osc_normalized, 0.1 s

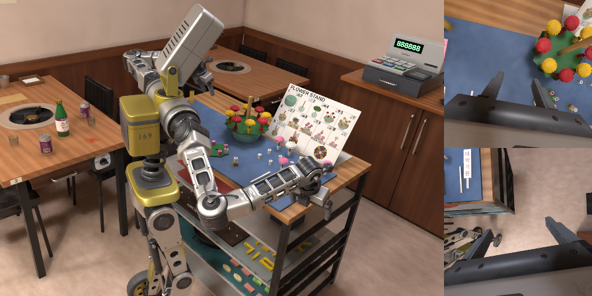R 363 -487 218, 37 21 -91, 49 -87 0, 110. L 377 440 240, 41 13 -90, 31 -95 0, 59. Base. Camera -340 -1259 1000, 38 78 -51, 92 -40 7

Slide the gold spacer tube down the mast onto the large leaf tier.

[0.000, 0.000, 0.000, 0.000, 0.000, 0.000, -1.00, -0.001, 0.007, 0.032, 0.000, 0.000, 0.000, 0.23, 0.000, 0.000, 0.000]
